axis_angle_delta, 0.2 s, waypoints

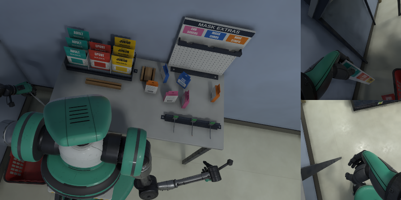R 144 -637 679, 61 24 -75, -51 -61 -61, 24, tips 15 27 124, 20 67 126, 4 66 126, -13 67 122, -27 69 109. L 449 476 557, 11 -9 -99, -64 75 -14, 0, tips 15 -40 124, 21 -54 125, 5 -52 125, -12 -50 122, -28 -52 110. Base. Camera -126 -170 2043, 41 -7 -91, 12 -98 13

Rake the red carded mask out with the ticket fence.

right position: 0.0 0.0 -2.2; rotation: 0.34 0.94 0.00 0.5; gripper: 2.5; middle: 0.0 0.0 0.0; ring: 0.0 0.0 0.0; little: 0.0 0.0 0.0
left position: 0.0 0.1 -2.1; rotation: 0.52 -0.84 0.16 0.1; thumb: -0.4 -2.9 -1.4; index: -0.2 1.9 -0.9; middle: 0.0 0.7 -0.4; ring: 0.1 0.5 -0.3; little: 0.0 0.0 0.0
base: 0.0 0.0 0.0
